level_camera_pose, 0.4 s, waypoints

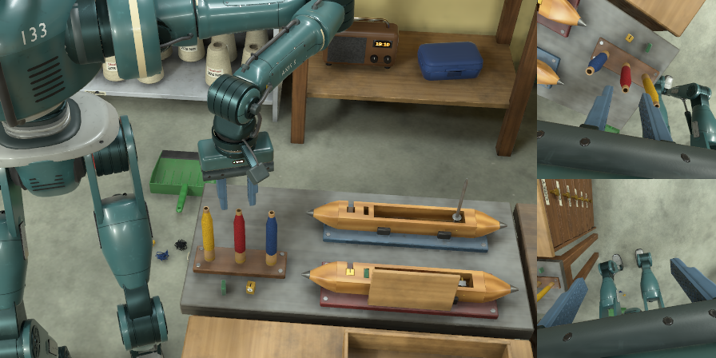R -426 761 668, 0 100 0, -98 0 -20, 110. L -47 911 863, 0 100 0, -98 0 -20, 36. Base. Camera 1083, 0 71 71, 100 0 0
R394690417500600500402500480110 L488728466500600500402500480036 B500500500

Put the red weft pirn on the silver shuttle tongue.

L489733466501600500402501480036
